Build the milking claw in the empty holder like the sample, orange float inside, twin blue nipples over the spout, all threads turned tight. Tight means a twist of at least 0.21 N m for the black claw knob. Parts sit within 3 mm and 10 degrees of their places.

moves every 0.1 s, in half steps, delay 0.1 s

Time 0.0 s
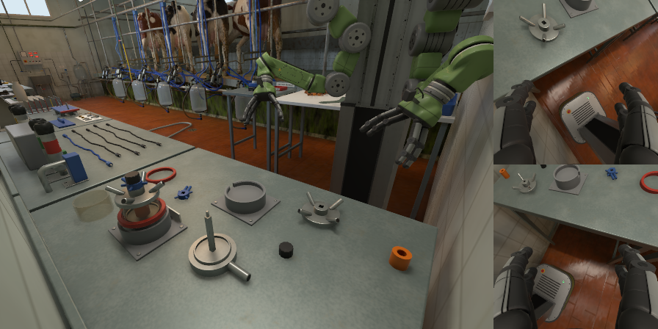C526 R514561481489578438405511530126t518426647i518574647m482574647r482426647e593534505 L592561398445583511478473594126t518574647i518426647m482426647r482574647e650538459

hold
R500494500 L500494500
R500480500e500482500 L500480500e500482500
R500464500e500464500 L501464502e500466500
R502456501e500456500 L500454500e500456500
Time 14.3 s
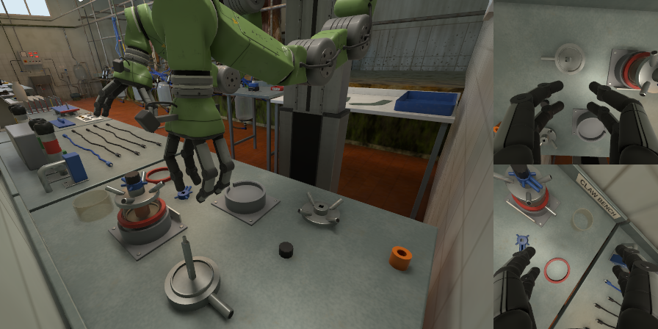C526 R415538408472591471404472505122t518431647i518569647m482569647r482431647e478521474 L476553333491599489422500563038t518527647i518473647m482473647r482527647e535508392

L497532480491500507500
L498518494495500504500
L502506501
hold
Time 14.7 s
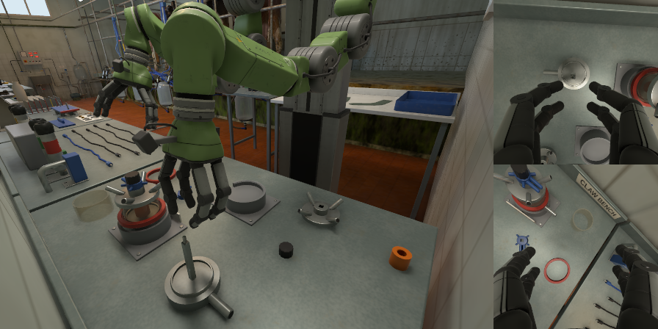C526 R415538408472591471404472505122t518431647i518569647m482569647r482431647e478521474 L474558328487598484422500562038t518527647i518473647m482473647r482527647e536511393

hold
L500512492500504500500t500497500i500503500m500503500r500497500
L498528484500510500500t500495500i500505500m500505500r500495500
L500542484501510502500t500495500i500505500m500505500r500495500
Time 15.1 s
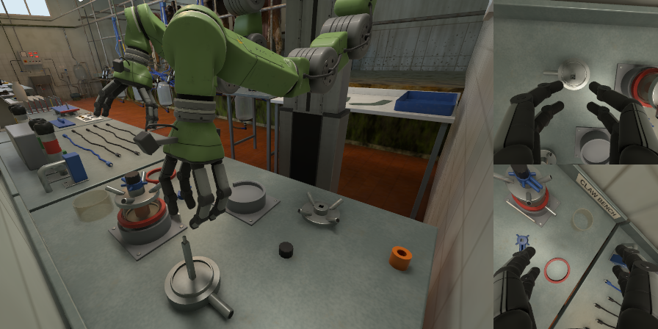C526 R415538408472591471404472505122t518431647i518569647m482569647r482431647e478521474 L474560327487598484423500564035t518526647i518475647m482475647r482525647e536511391

L501546487t500495500i500505500m500505500r500495500
L501544496500502500500t500498500i500502500m500502500r500498500
L501534502498502501500t500492498i500511497m500511497r500489497
L501518504t500498500i500502500m500502500r500498500
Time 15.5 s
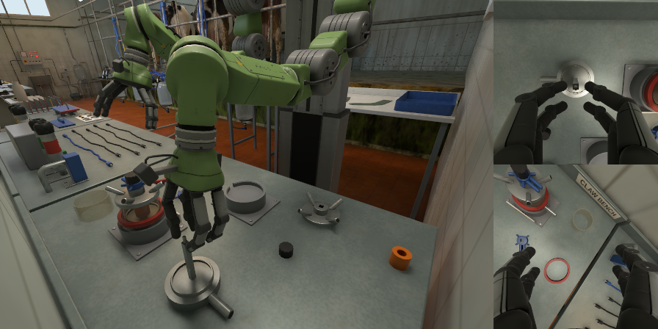C526 R415538408472591471404472505122t518431647i518569647m482569647r482431647e478521474 L474569325486598485426500567025t518520647i518480647m482480647r482520647e536512391

Lt500494498i500508497m500508497r500492497
L502498501t500501501i500498501m500498501r500502501
hold
Lt500500501i500499502m500499502r500501502
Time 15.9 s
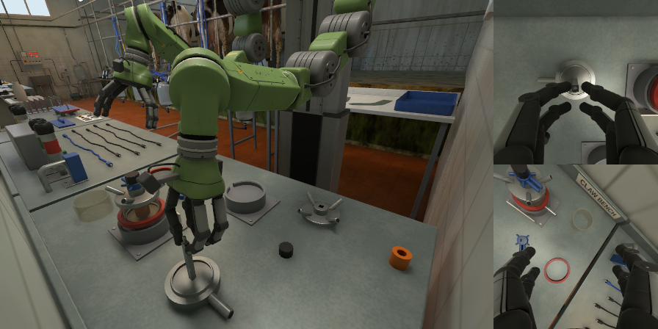C526 R415538408472591471404472505122t518431647i518569647m482569647r482431647e478521474 L474571325486598484426500567015t518516646i518485645m482485645r482515645e536513391

Lt500496500i500503501m500503501r500497501
Lt500495500
Lt500495500i500505500m500505500r500495500
Lt500496500i500505500m500505500r500495500
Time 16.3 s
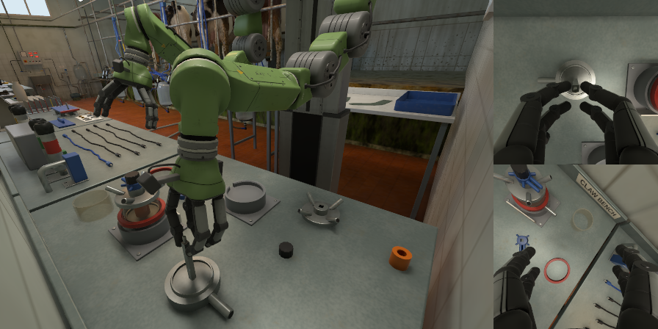C526 R415538408472591471404472505122t518431647i518569647m482569647r482431647e478521474 L474571325486598484426500567009t518512646i518487647m482487647r482513647e536513391

Lt500495500i500505500m500505500r500495500
Lt500501500i500500499m500505500r500495500
Lt500501500i500500499m500505500r500495500
Lt500493497i500510496m500507497r500493497
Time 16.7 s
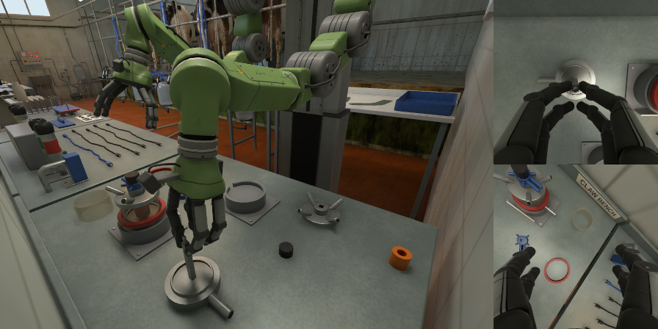C526 R415538408472591471404472505122t518431647i518569647m482569647r482431647e478521474 L474571325486598484426500567009t518512647i518487647m482493647r482507647e536513391

Lt500481491i500526487m500522487r500478487
Lt500473485i500539476m500534476r500466476
Lt500471482i500541472m500536473r500464473
hold
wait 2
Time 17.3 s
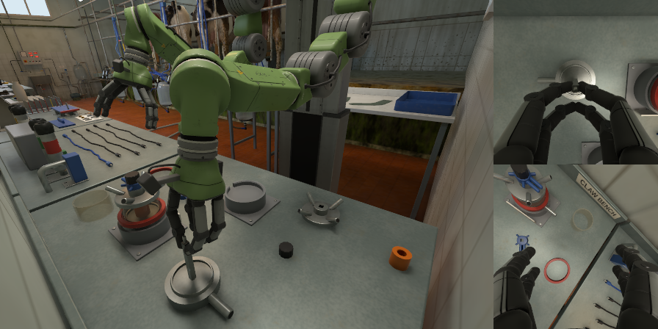C526 R415538408472591471404472505122t518431647i518569647m482569647r482431647e478521474 L474571325486598485426500567003t518509646i518490646m482495645r482505645e536513391

hold
hold
hold
L502494501
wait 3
L502476506500504500500e498502499
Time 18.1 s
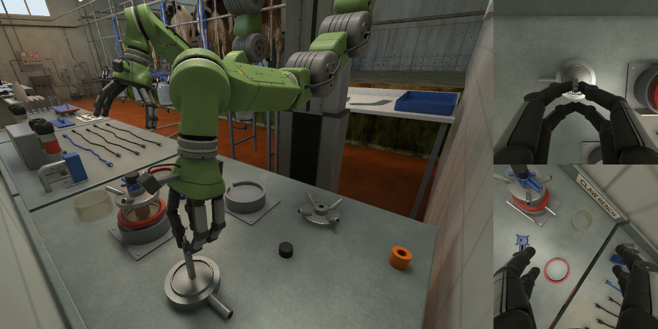C526 R415538408472591471404472505122t518431647i518569647m482569647r482431647e478521474 L474571325486598485426500567003t518509646i518490646m482495645r482505645e536513391

L503456510500512500500
L505450517498524501500
L509454524500536500500
L513466532500546500500
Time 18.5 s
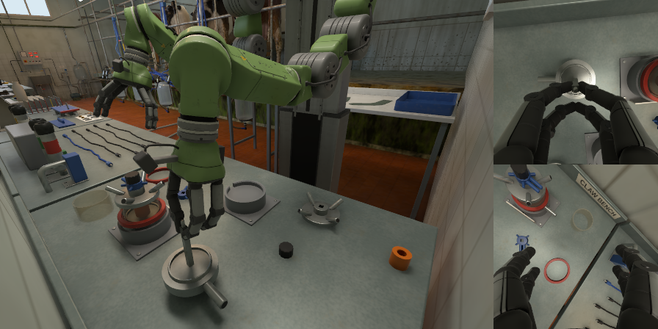C526 R414538408472591471404472505122t518431647i518569647m482569647r482431647e478522473 L475563328484598487438500578003t518509646i518490646m482495645r482505645e538514392

L512470534500552500500
L512480534500552500500
L511482532502552499500
L512486534502552499500
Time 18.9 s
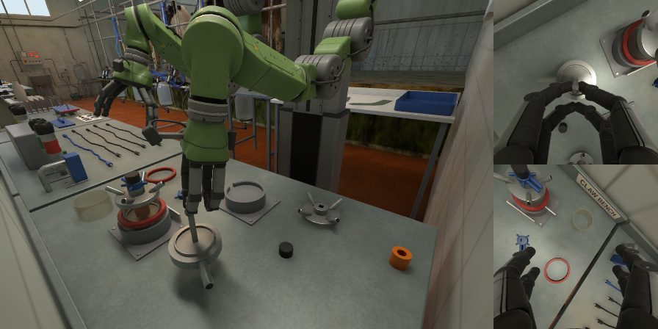C526 R415538408472591471404472505122t518431647i518569647m482569647r482431647e478522473 L477558335480598493471500596003t518509646i518490646m482495645r482505645e541515394

L512486534500554500500
L512486534500554500500
L512488534502552499500
L510490535502552499500
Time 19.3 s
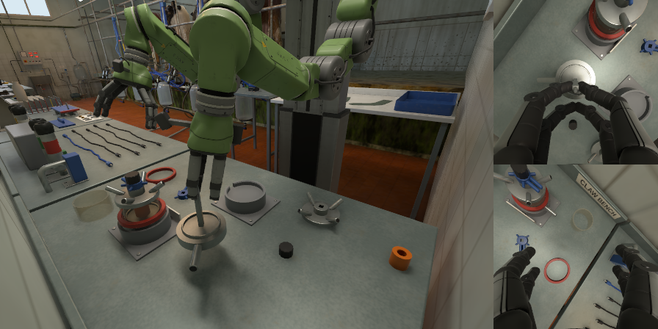C526 R415538408472591471404472505122t518431647i518569647m482569647r482431647e478522473 L479556342479598502509500600003t518509646i518490646m482495645r482505645e542515396

L510492535500552500500
L509492533500552500500
L510492535502552499500
L510494535502552499500
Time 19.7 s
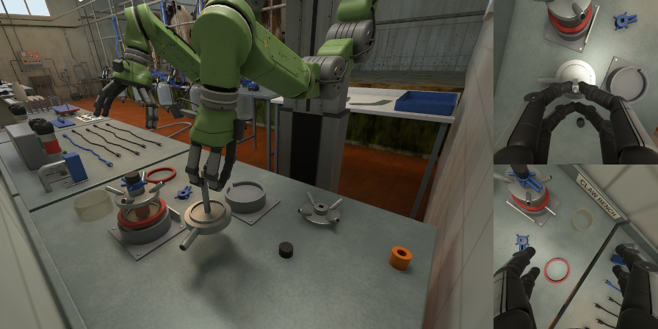C526 R415538408472591471404472505122t518431647i518569647m482569647r482431647e478522473 L480555349482598509546500589003t518509646i518490646m482495645r482505645e543515398

L510494535500552500500
L510494535500552500500
L510494535502552499500
L510494535502552499500
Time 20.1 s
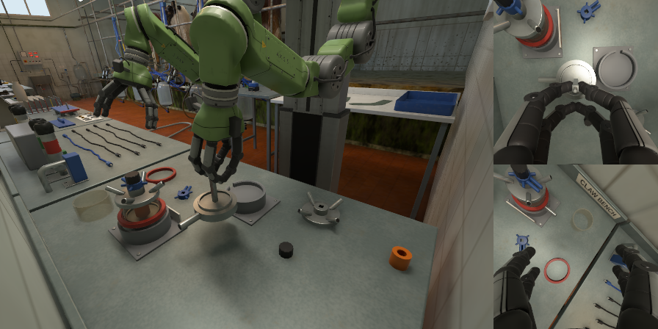C526 R415538408472591471404472505122t518431647i518569647m482569647r482431647e478522473 L482555357487598516578500562003t518509646i518490646m482495645r482505645e543515399

L510496535502552501500
L510496535501552502500e498488509
Re500496500 L510494535500552500500e499480513
L510496535500552500500
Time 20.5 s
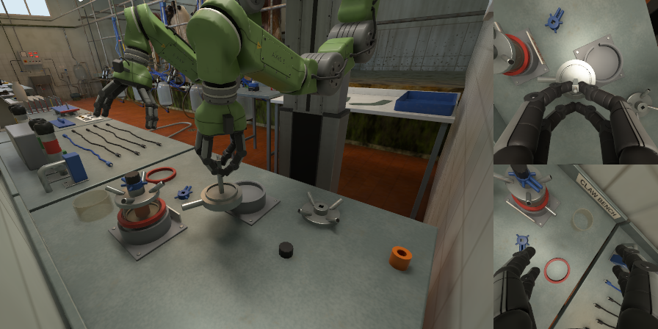C526 R414538408472591471404472505122t518431647i518569647m482569647r482431647e478521474 L484554363493598519595500533003t518509646i518490646m482495645r482505645e544513402

L510498535502552499500
L510498535502552499500
L510496535500552500500
L510498535500552500500
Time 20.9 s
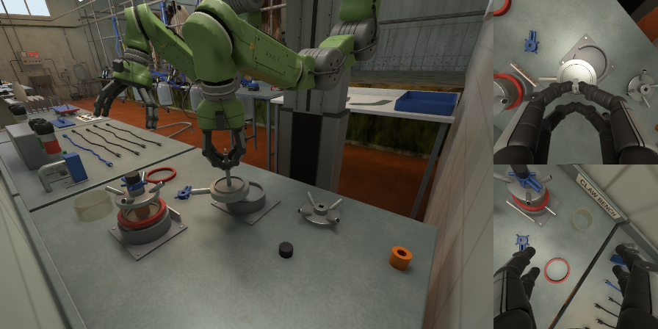C526 R414538408472591471404472505122t518431647i518569647m482569647r482431647e478521474 L486554371502598520600500490003t518509646i518490646m482495645r482505645e544511406

L510498535502552499500
L510498537502552499500
L510500537500552500500
L509502533500548500500
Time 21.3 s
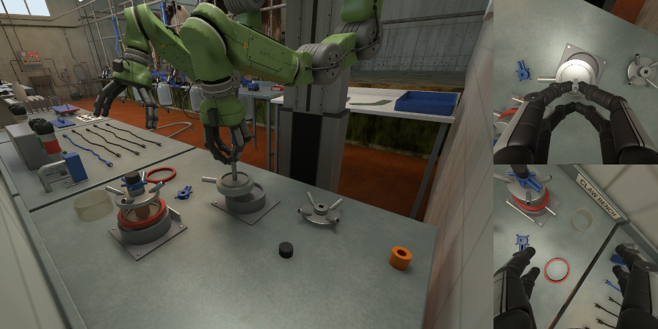C526 R414538408472591471404472505122t518431647i518569647m482569647r482431647e478521474 L488555378509598519591500458003t518509646i518490646m482495645r482505645e545508410

L508506529500542500500
L506510521502532499500
L506514515501522498500
L504508507
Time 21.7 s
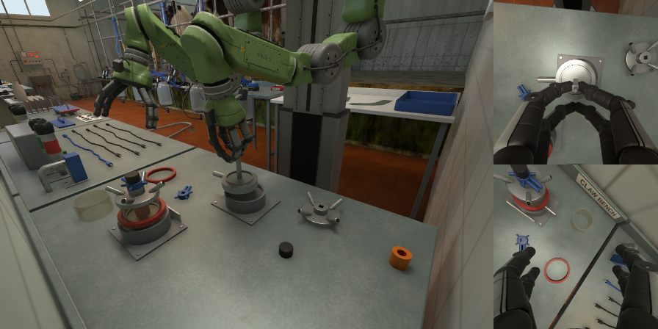C526 R414538408472591471404472505122t518431647i518569647m482569647r482431647e478521474 L489557382514598516578500437003t518509646i518490646m482495645r482505645e545509413

hold
L502496501501500502500
L502496501
hold
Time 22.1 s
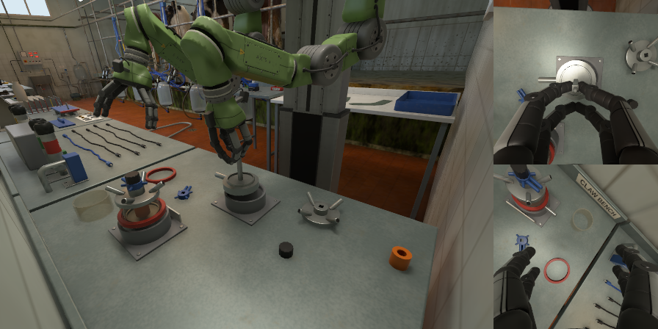C526 R414538408472591471404472505122t518431647i518569647m482569647r482431647e478521474 L489558383513598516577500436003t518509646i518490646m482495645r482505645e546510413

hold
hold
L500498500
hold
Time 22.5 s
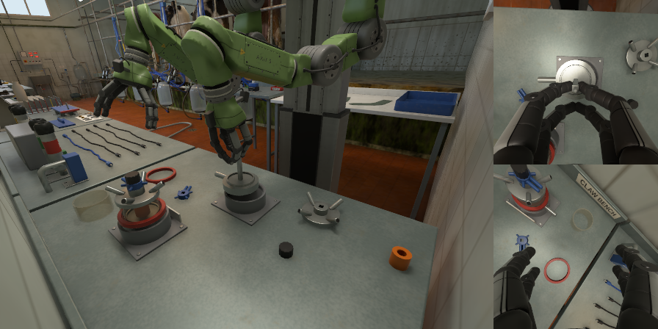C526 R414538408472591471404472505122t518431647i518569647m482569647r482431647e478521474 L489558383513598516577500436003t518509646i518490646m482495645r482505645e546510413

hold
L502498501
hold
hold
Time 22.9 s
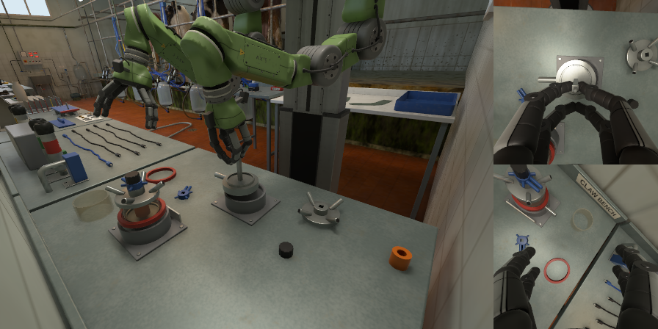C526 R414538408472591471404472505122t518431647i518569647m482569647r482431647e478521474 L489558382513598516577500436003t518509646i518490646m482495645r482505645e545510413

L513498494501504502500
L520498488502506501500
L516498491502504501500
hold
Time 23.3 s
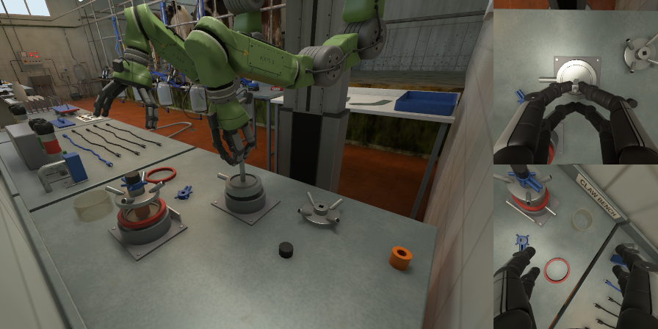C526 R414538408472591471404472505122t518431647i518569647m482569647r482431647e478521474 L492558381513598517575502434003t518509646i518490646m482495645r482505645e547510413

L502496501
hold
L502496499
L502500499
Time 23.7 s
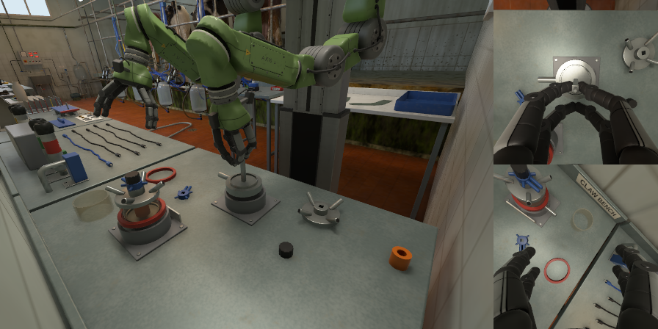C526 R414538408472591471404472505122t518431647i518569647m482569647r482431647e478521474 L492558381513598517575502434003t518509646i518490646m482495645r482505645e547510412

L503504497500498500500
L503506497e499502498
L504508499e499500498
L502510501e500500500
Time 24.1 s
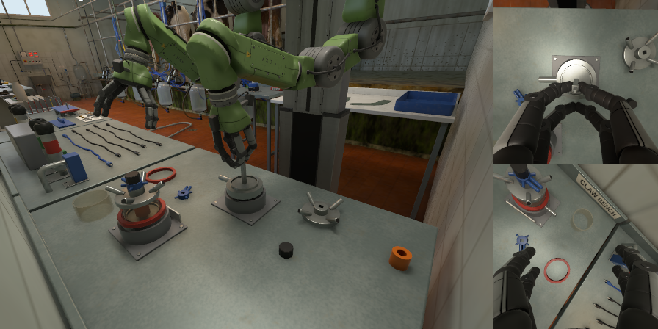C526 R414538408472591471404472505122t518431647i518569647m482569647r482431647e478521474 L492560380513598517576502435003t518509646i518490646m482495645r482505645e547511412

L502510501e499502498
L502508501e499502498
L502508501e499502498
L502510501
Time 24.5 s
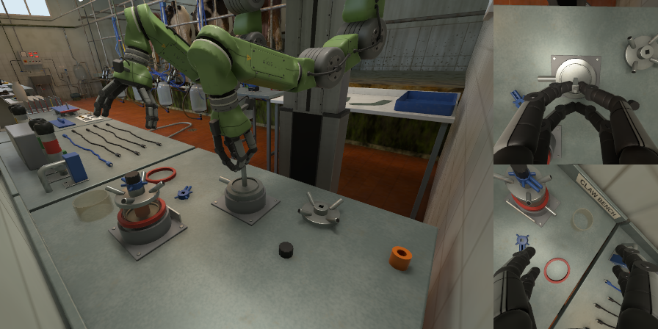C526 R414538408472591471404472505122t518431647i518569647m482569647r482431647e478521474 L492562380513598517576502435003t518509646i518489646m482495645r482505645e547511412

L502508499e499500498
L502504499e498498499
Le498498499
hold
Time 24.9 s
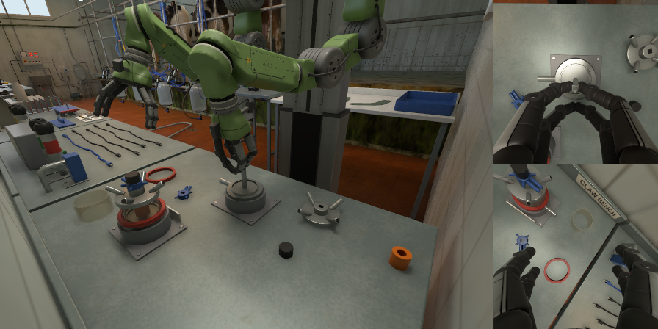C526 R415537409472591471404472505122t518431647i518569647m482569647r482431647e478521474 L492564380513598517576502435003t519508646i518489646m482495645r482505645e547511412

L502500499
Lt500489494i500524487m500517490r500483490
Lt500512498i500493499m500492500r500508500
Lt500509496
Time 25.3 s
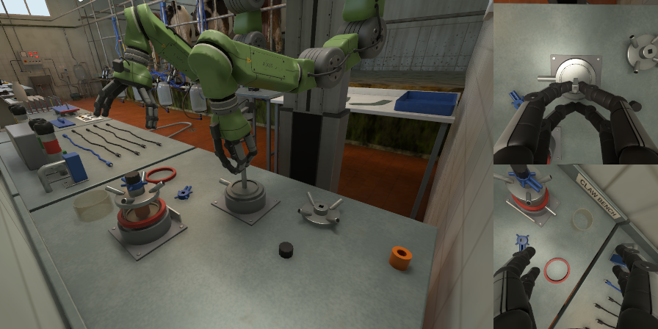C526 R414538408472591471404472505122t518431647i518569647m482569647r482431647e478521474 L492564380513598517576502435006t519512645i518490645m482494645r482506645e547511412

Lt500509496i500493499m500491501r500509501
L502500501t500514500i500492499m500489502r500511502
Lt500510503i500488501m500488501r500512501
Lt500506504m500489501r500511501
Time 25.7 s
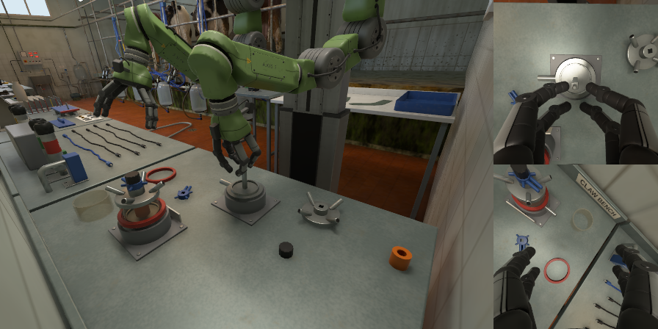C526 R414538408472591471404472505122t518431647i518569647m482569647r482431647e478521474 L492564380513598517576502435032t519527644i518479645m482482646r482518646e547511413

Li500493502m500491501r500509501
hold
Li500499501
hold
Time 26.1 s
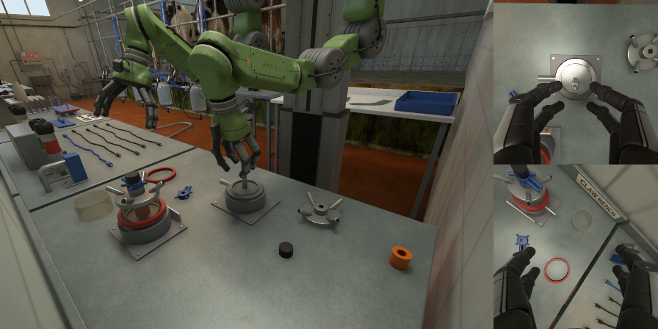C526 R414538408472591471404472505122t518431647i518569647m482569647r482431647e478521474 L492564380513598517576502435040t519528646i518472647m482473647r482527647e547511413

hold
L499478496t500505501i500495500m500494500r500506500
L497452490
L501426483500504500500t500504500
L513416473498510501500
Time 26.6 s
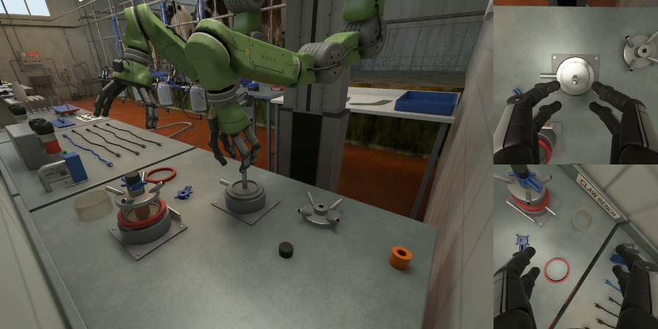C526 R414538408472591471404472505122t518431647i518569647m482569647r482431647e478521474 L491555378513598517575502434049t519533647i518467647m482468647r482532647e546505411

L534424459498520499500
L555442451498528499500
L573472448497532497500
L581498448497534497500
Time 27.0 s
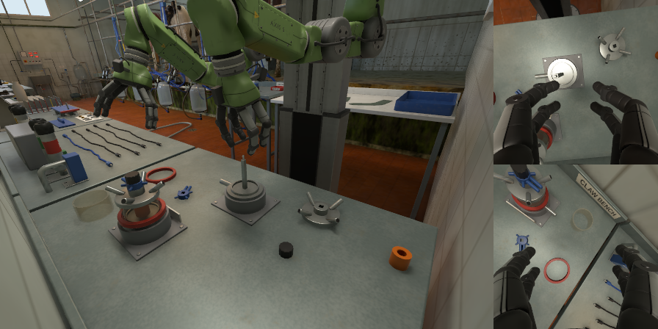C526 R414538408472591471404472505122t518431647i518569647m482569647r482431647e478521474 L501543368516598512562500422050t519533647i518467647m482467647r482533647e550495410

L584520451496536495500
L585530453496536495500
L585536455498536494500
L585538455498536492500e528540505
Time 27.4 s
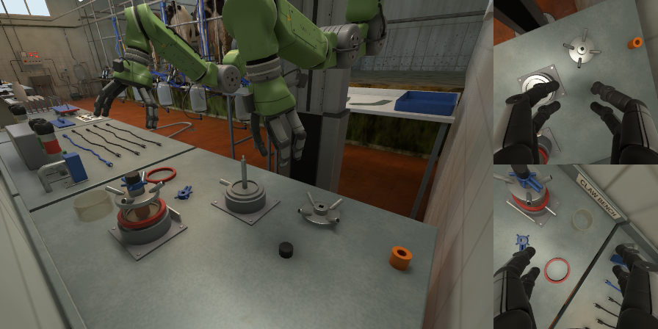C526 R415538408472591471404472505122t518431647i518569647m482569647r482431647e478521474 L519549358521598506540498408050t519533647i518467647m482467647r482533647e556502410

Re497500497 L585538455498536492500e527536507
Re498498499 L583538456498536492500e527534507
Re500496500 L584538458498536492500e524532506
L585538455500536492500
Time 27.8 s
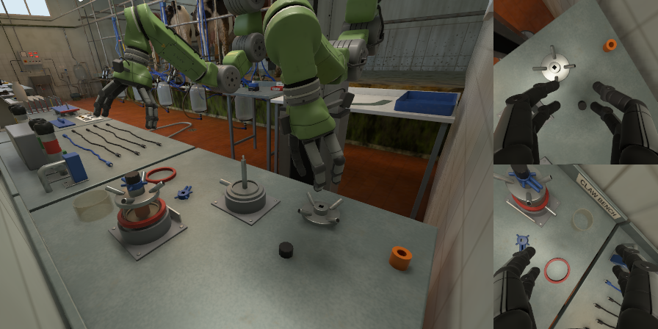C526 R415538408472591471404472505122t518431647i518569647m482569647r482431647e478521474 L537557348527596500515496401050t519533647i518467647m482467647r482533647e562509412

L585540455500536492500
L585540455499536490500
L583542456499536490500
Re499498498 L581542456501536489500e516532500
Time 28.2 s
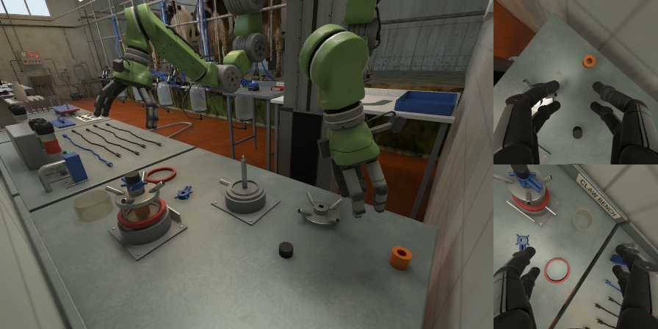C526 R415538408472591471404472505122t518431647i518569647m482569647r482431647e478521474 L554566338532595493489497401050t519533647i518467647m482467647r482533647e566519412

L579544457501534489500
L574546461501532489500
L556544470500524492500
L534538482498516494500
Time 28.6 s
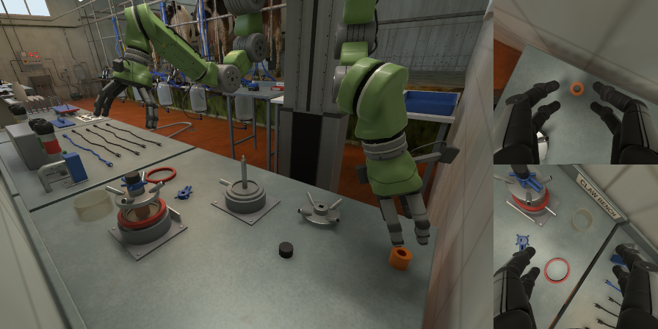C526 R415537408472591471404472505122t518431647i518569647m482569647r482431647e478521474 L571576329536592488467501406050t519533647i518467647m482467647r482533647e569524411

L514522492
hold
L498500501
L499500502
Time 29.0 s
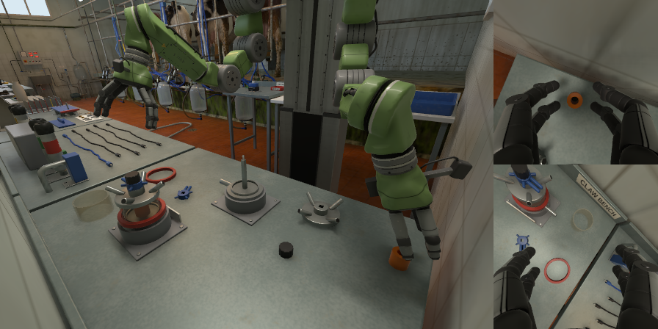C526 R415538408472591471404472505122t518431647i518569647m482569647r482431647e478521474 L571578329537592487465500406050t519533647i518467647m482467647r482533647e569525411

L501502502
L504518501
L506536500
L505544503
